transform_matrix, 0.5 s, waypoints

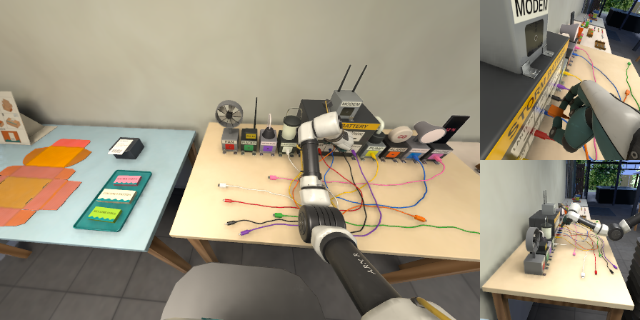R 648 -356 110, 44 -3 -90, 0 -100 3, 6, tips 20 32 107, 18 61 108, 7 45 63, -10 43 56, -22 42 51. Base. Camera 96 3 582, 67 6 -74, 8 -100 -1
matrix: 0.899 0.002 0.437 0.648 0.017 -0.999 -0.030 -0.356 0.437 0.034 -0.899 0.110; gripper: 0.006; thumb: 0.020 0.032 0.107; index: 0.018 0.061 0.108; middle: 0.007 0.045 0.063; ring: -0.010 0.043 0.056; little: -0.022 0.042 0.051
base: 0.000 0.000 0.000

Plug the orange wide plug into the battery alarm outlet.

matrix: 0.898 0.046 0.438 0.652 0.060 -0.998 -0.017 -0.355 0.437 0.042 -0.899 0.111; gripper: 0.000; thumb: 0.019 0.042 0.103; index: 0.020 0.051 0.103; middle: 0.007 0.045 0.062; little: -0.022 0.042 0.050
